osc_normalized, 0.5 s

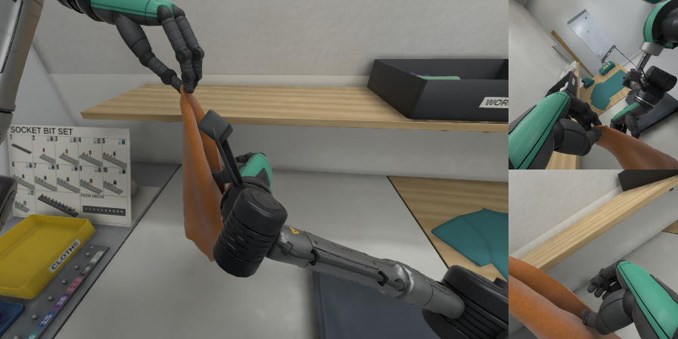R 466 115 1080, 56 71 -42, 78 -63 0, 28, tips 15 26 125, 21 68 125, 4 69 125, -12 69 122, -27 71 110. L 447 162 1240, -1 -34 -94, 2 94 -34, 0, tips 17 -45 122, 22 -57 125, 4 -52 124, -13 -50 122, -28 -53 109. Base. Head 8 28. Camera 147 13 1311, 81 12 -58, 14 -99 -2

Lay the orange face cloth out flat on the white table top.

[0.105, 0.113, -0.021, -0.003, 0.015, -0.001, 0.42, 0.000, 0.000, 0.000, 0.000, 0.000, 0.000, 0.000, 0.000, 0.000, 0.000, 0.000, 0.000, 0.000, 0.000, 0.000, 0.000, 0.000, 0.000, 0.000, 0.000, 0.000, 1.00, 0.000, 0.000, 0.000, 0.000, 0.000, 0.000, 0.000, 0.000, 0.000, 0.000, 0.000, 0.000, 0.000, 0.000, 0.000, 0.000, 0.000, 0.000, 0.000, 0.000]
